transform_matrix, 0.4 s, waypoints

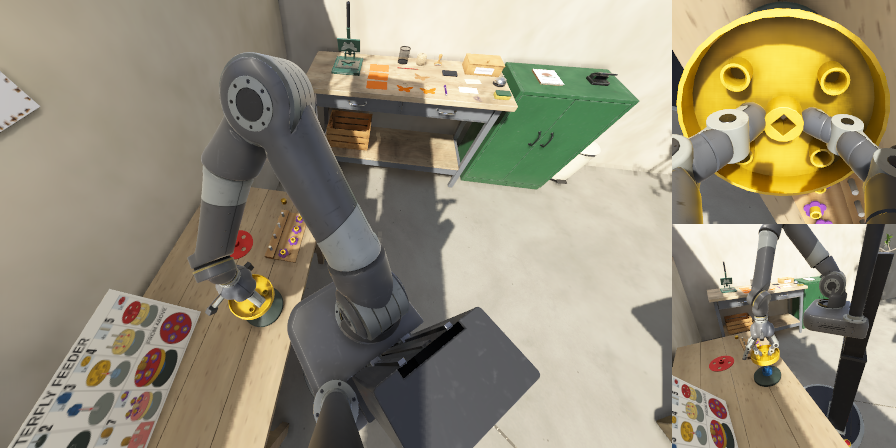R 324 264 170, -1 1 -100, 90 44 0, 23, tips 0 -25 175, 30 99 175, 0 22 177, -30 98 175. Base. Camera 0 121 943, 46 -28 -85, -52 -85 0
matrix: -0.439 0.898 -0.006 0.324 0.898 0.439 0.007 0.264 0.009 -0.003 -1.000 0.170; gripper: 0.023; thumb: 0.000 -0.025 0.175; index: 0.030 0.099 0.175; middle: 0.000 0.022 0.177; ring: -0.030 0.098 0.175
base: 0.000 0.000 0.000

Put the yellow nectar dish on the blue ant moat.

matrix: -0.470 0.883 -0.002 0.323 0.883 0.470 -0.006 0.264 -0.005 -0.004 -1.000 0.146; gripper: 0.008; thumb: 0.000 -0.004 0.167; middle: 0.000 -0.009 0.163; ring: -0.030 0.097 0.176
base: 0.000 0.000 -0.001
